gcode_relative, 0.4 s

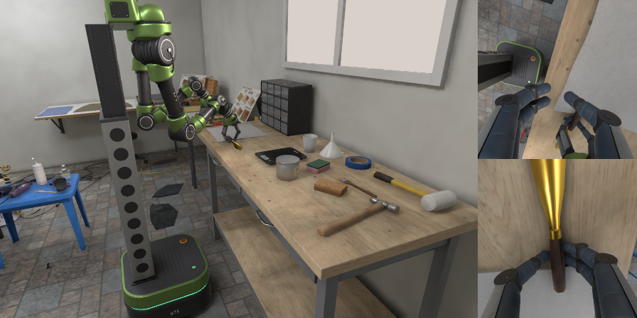R 491 65 19, 0 0 -100, -100 4 0, 19, tips 0 -19 146, 12 17 147, -12 17 148. L 400 202 115, 0 0 -100, 98 17 0, 20, tips 0 19 145, 12 -18 146, -12 -18 146. Base. Camera -102 -1503 547, 35 86 -36, 92 -39 -3

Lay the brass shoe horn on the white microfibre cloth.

T1 G91 G1 X0.0 Y0.0 Z0.0 A0.0 B0.0 C0.0 S1.8
T1 M100 (thumb) 0.0 15.7 -6.6
T1 M100 (index) 0.0 -6.5 -3.7
T1 M100 (middle) 0.0 -12.1 -4.0
T2 G91 G1 X0.0 Y0.0 Z0.0 A0.0 B0.0 C0.0 S20.0
